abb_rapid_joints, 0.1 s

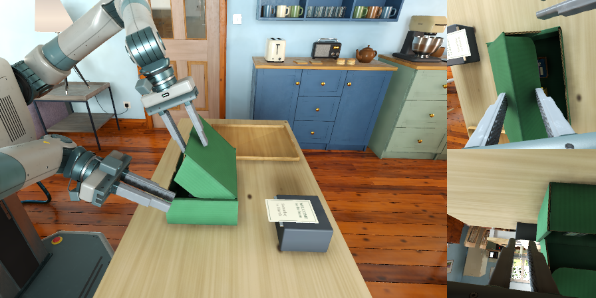R joints 103 37 -117 138 21 -92 116, 639 -176 115, 90 -5 -42, 7 100 4, 22. L joints 124 8 -117 89 104 -65 165, 682 -23 183, 37 0 -93, -93 0 -37, 50. Torso joints 544. Base. Camera 784 -594 497, -3 87 -50, 100 4 1
T_ROB_R: MoveAbsJ [103.2,37.4,-116.9,138.1,20.6,-92.5,116.0], vmax, fine, tool0;
T_ROB_R: g_MoveTo 21.6;
T_ROB_L: MoveAbsJ [124.2,8.1,-117.0,89.4,103.9,-65.2,165.4], vmax, fine, tool0;
T_ROB_L: g_MoveTo 50.3;
Set_torso [544.4];
Set_base [0.0,0.0,0.0];

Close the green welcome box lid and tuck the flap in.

T_ROB_R: MoveAbsJ [103.8,39.9,-115.6,137.0,23.0,-89.9,117.4], vmax, fine, tool0;
T_ROB_L: MoveAbsJ [122.7,9.3,-115.1,92.6,98.1,-66.0,169.2], vmax, fine, tool0;
T_ROB_L: g_MoveTo 49.9;
